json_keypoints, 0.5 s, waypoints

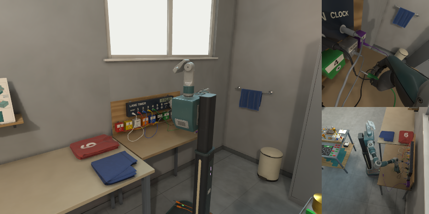R 475 -490 910, 32 -8 -94, -23 -97 0, 9, tips 15 34 124, 24 57 126, 6 58 125, -10 43 56, -22 42 51. Base. Camera -601 1145 1556, 59 -76 -26, -79 -61 0
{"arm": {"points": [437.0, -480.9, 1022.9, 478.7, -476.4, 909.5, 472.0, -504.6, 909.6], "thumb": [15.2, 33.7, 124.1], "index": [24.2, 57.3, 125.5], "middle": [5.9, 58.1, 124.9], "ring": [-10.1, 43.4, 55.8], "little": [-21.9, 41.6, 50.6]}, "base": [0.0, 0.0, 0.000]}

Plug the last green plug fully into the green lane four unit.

{"arm": {"points": [499.7, -486.2, 985.4, 540.9, -486.4, 872.2, 536.1, -505.8, 872.2], "thumb": [17.3, 53.1, 117.3], "index": [21.6, 48.0, 121.4], "middle": [5.5, 49.2, 120.9], "ring": [-10.4, 42.8, 56.0], "little": [-21.3, 41.1, 51.5]}, "base": [-0.1, 0.0, 0.000]}
